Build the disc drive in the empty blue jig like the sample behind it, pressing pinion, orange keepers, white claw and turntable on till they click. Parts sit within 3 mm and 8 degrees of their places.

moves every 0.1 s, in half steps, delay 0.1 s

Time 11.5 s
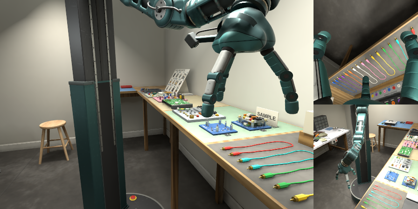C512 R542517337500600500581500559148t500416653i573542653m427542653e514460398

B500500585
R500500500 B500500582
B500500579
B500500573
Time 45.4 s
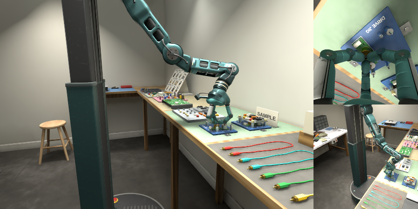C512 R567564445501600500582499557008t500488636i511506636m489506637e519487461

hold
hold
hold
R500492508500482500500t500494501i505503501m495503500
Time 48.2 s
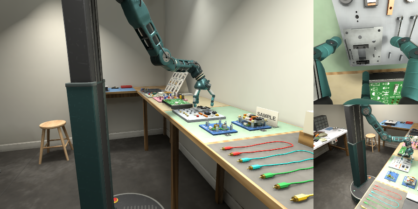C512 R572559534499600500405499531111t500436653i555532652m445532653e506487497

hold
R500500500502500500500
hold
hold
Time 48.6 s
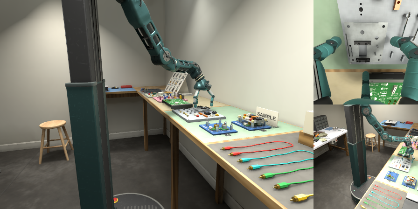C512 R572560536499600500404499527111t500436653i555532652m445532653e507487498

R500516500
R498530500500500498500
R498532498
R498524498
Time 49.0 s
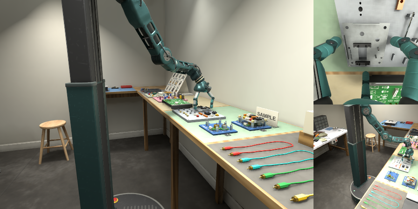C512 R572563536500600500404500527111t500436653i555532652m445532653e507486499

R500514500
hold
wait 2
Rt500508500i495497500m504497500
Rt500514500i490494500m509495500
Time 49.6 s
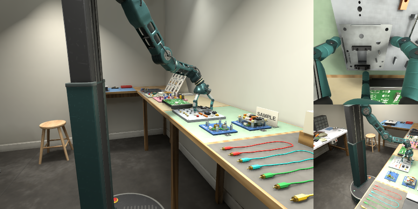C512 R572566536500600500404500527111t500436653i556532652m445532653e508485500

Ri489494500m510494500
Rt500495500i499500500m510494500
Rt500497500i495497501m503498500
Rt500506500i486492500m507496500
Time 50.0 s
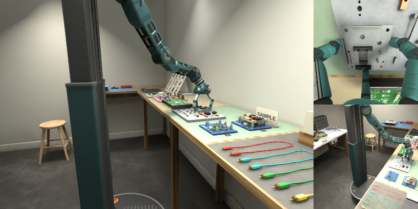C512 R571566536500600501404500527097t500443653i552530652m454527653e508485499

Rt500515499i478487498m516491497
Rt500517498i477487497m519489496
Rt500521498i474485496m519489496
Rm514492497
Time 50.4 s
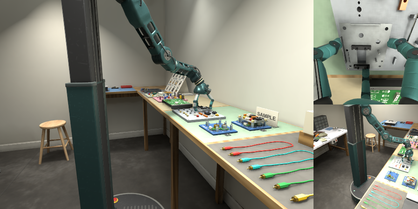C512 R571566536500600500404500527089t500442653i549528652m461522652e508485499

Rt500521498m511493498
Rt500520498i475484496m510494498
Ri475484496
Ri476483496
Ri476483496
R502502500i476483496m510494498
Ri476482496
R502502500i477482496
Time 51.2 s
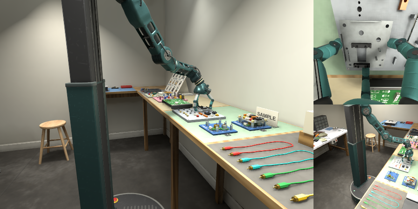C512 R571566536500600500404500527087t500443653i549528652m464521652e508485500

Ri477481496
Ri477481496
R502500500i477480496
R501486494i477480496
R501472484i478480496m510493498
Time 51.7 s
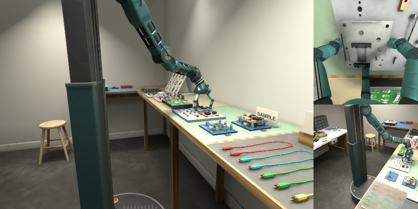C512 R572566536500600500404500527087t500443653i549528652m464521652e508485500

R500462455t501520498i478479496m510493498
R498462424t501520498i478479496m509494498
R496470402t501520498i478479495m509494498
R498478394498500500500t501520498i478479495m509494498
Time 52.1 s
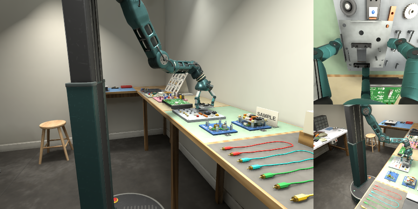C512 R572559525500600501404500527087t500443653i549528652m464521652e503491492

R500484392t501520498i479479495m508494498
R500488392t501520498i479478495m508494498
R500492392500498500500t501520498i479478495m508494498
R500494390t501520498i479478496m507495499
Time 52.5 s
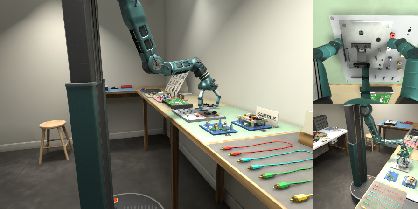C512 R571555503500600500404500526087t500443653i549528652m464521652e496497480

R498496390t501520498i479478496m507495499
R498498390498500500500t501520498i479478496m507495499
R498502390t501520498i480478495m507495498
R500504392t501520498i480477495m507495498
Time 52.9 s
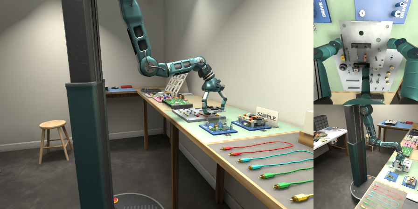C512 R571555480500600500403500526087t500443653i549528652m464521652e490500471

R499508394t501520498i480477495m506495498
R498512404t501520498i480477496m506495499
R497516428t501520498i480477496m506495499
R500516455t501520498i480477496m506495499
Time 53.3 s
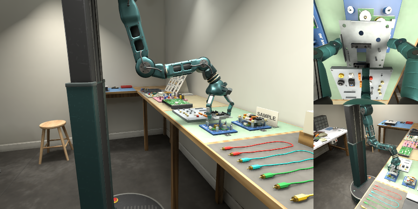C512 R571557460500600500403500526087t500443653i549528652m463521652e488501466

R502512480t501520498i480477496m506495499
Rt501520498i480477496m506495499
Rt501520498i480477496m505495499
Rt501520498i480477496m505495499
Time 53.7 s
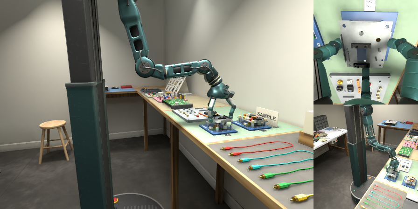C512 R571559456500600500403500526087t500443653i549528652m463521652e488500464

Rt501520498i480478496m505495499
Rt501520498i480478496m505494499
Rt501520498i480478496m505494499
R498498500t501520498i480478496m505494499
Rt501520498i480478496m505494499
R500498500500498500500t501520498i480478496m505494499
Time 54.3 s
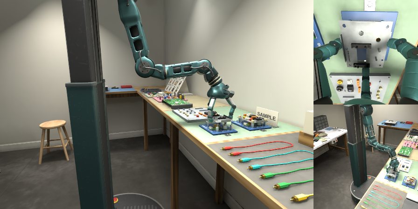C512 R571559456500600499403501526087t500443653i549528652m463521652e488501464

Rt501520498i480478496m505494499
R500500500t501520498i480478496m505494499
R500502500t501520498i480478496m505494499
R500506500t501520498i480478496m505494499
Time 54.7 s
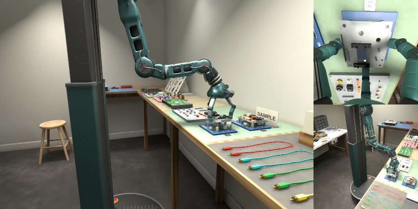C512 R571559456500600499403501525087t500443653i549528652m463521652e488501464

R500506500t501520498i480478496m505494499
R500506500t501520498i480478496m505494499
R500506500t501520498i480478496m505494499
R500508500t501520498i480478496m505494499
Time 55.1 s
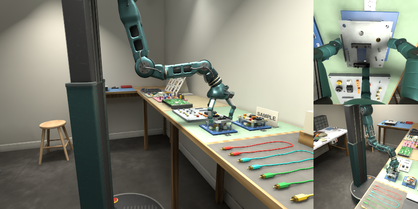C512 R571560456500600499403501525087t500443653i549528652m463521652e488501464

R500508500t501520498i480478496m505494499
R500512500t501520498i480478496m505494499
R500512500t501520498i480478496m505494499
R500514500t501520498i480478496m505494499
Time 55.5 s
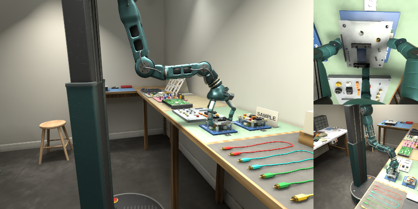C512 R571562456500600499403501525087t500443653i549528652m463521652e488501464

R500510500t501520498i479478496m505494499
R500506500t501520498i479478496m505494499
Rt501520498i479478496m505493499
Rt501520498i479478496m505493499
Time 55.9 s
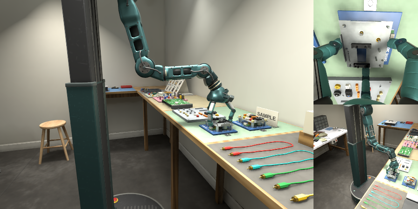C512 R571563456500600499403501525087t500443653i549528652m463521652e488500464

Rt501520498i479478496m505493499
Rt501510499i489490499m502497499
Rt500499500i500500501m500500499
Ri501500500m499501500
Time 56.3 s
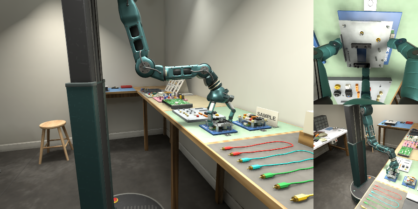C512 R571564456500600499403500525088t500442652i549528652m463521652e488500464

Rt500499500i501501500m499501500
Rt500499500i501501500m498501501
Rt500498500i502501500m497501500
Rt500492500i506504500m489506500
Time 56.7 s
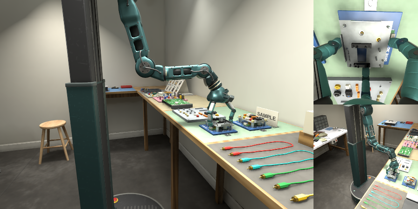C512 R571564456500600499403500525092t500440652i551530652m462522652e488500464

Rt500493500i507504500m485509500
Rt500497500i507504500
Rt500502500i505503500
Rt500504500
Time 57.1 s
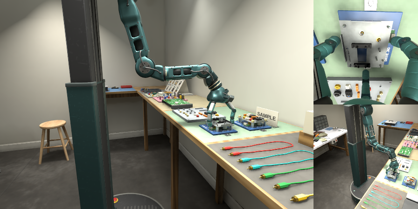C512 R571564456500600499403501525111t500434653i556533652m448530653e488500464

Ri501501501
Rt500501500i498499500
Ri497498500
R500496500i496498500
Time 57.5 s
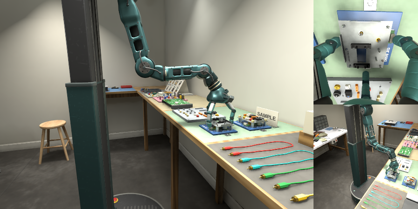C512 R571564456500600499403500525112t500437652i559534652m446531652e488501464

R500488500
R500478500
R502468500i498499500
R500472500
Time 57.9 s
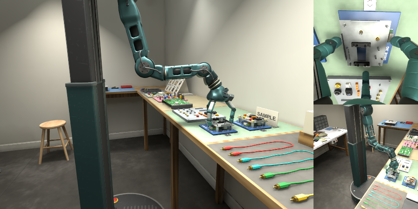C512 R571562456500600499403501525110t500437653i556532652m446531652e487501464

R500484500
R500496500
hold
hold
R493492517500504500500t500505500i495497500m505497500
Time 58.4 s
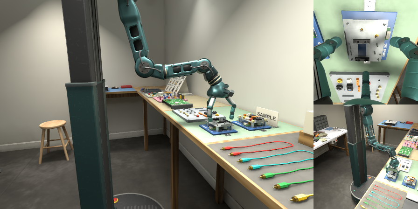C512 R571558456500600499403501525109t500437653i555531652m446531652e487501464

R484484534500508500500t500511500i490494500m510494500
R472482550500510500500t500511500i489494500m511494500
R467488559500512500500t500508500i489494500m510494500
R465494565502514500500t500505500i489494496m510494495
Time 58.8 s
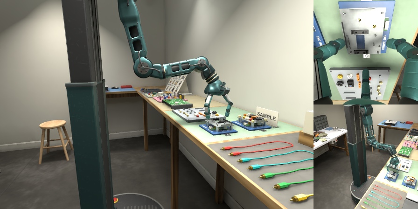C512 R568555461501600499404501529090t500446653i546527652m454526652e485501466

R467496565502516500500t500504500i490494492m510494491
R468498563500516500500t500507498i490494488m510494488
R467500565500514502500t500511492i489494488m511494489
R465502565500514502500t500512489i490494492m510494493
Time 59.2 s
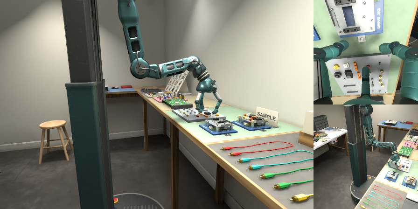C512 R561554475501600499408501539065t500453652i533519645m467519644e480502468

R467502565502514500500t500512487i491495496m509495496
R465504565502514500500t500511491i492495498m508496498
R465504565502514500500t500508495i495497499
R468506563500514500500t500505499i496497500m505497500
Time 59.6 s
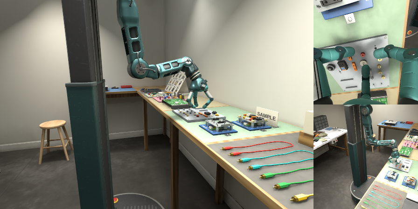C512 R554555488501600500412501548037t500469638i521512637m478512637e478502469

R468508563500514502500t500504500i496498500m504498500
R468512563500514502500t500504500i496498500m504498500
R468516563502514500500t500504500
R468522561502514500500t500506500
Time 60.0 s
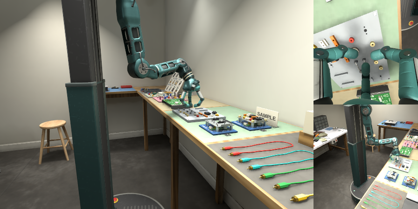C512 R547556501500600499418501557025t500475637i516510636m484509636e479502473

R471526556500514500500t500505500
R478528543500510502500t500502500
R487528526t500502498i496498498m504498498
R494518511502502500500t500502499i499500500m500500501
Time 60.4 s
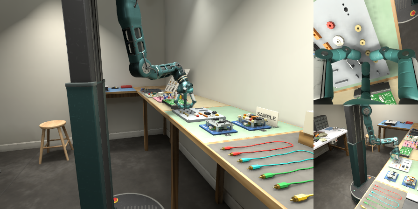C512 R541562512501600499423501564019t500481637i515509636m485509636e481501477

Rt500503498i497498498m503498498
Rt500501501i502501501m498501501
hold
R500504500m498501501
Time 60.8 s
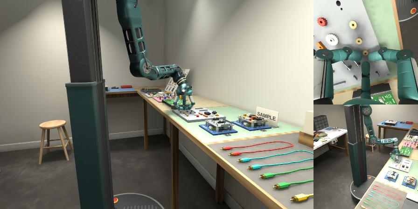C512 R540564514501600500424500565014t500483635i513507635m487507635e481501478

R500516500500500502500
R502530498
R502532498
R500526500
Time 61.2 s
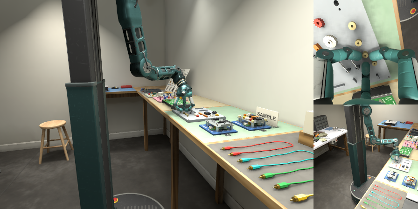C512 R540567513500600500424500565018t500483637i515509636m485508636e482501478

R500514500
hold
hold
Rt500503500i498499500m502499500
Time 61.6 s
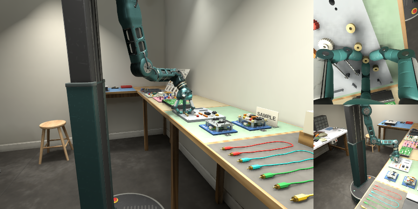C512 R541570513500600500424500565017t500483636i515509636m485508636e482501479

Rt500505500i496498500m504498500
hold
Rt500504501i496498501m504498501
Rt500499500i499500500m501500500
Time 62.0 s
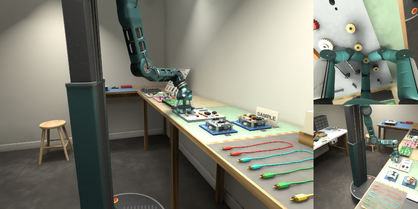C512 R541570513500600500424500565010t500487636i512507636m488507636e482501479

Rt500502498i496498497m504498497
Rt500504496i493496494m507496494
Rt500506496i493496494m508496494
Rt500505497
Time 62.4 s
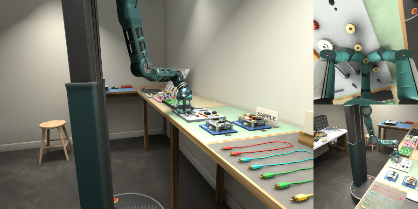C512 R541570513500600500424500565008t500488635i511506635m489506635e482501479

Ri494496496
hold
hold
R501484496
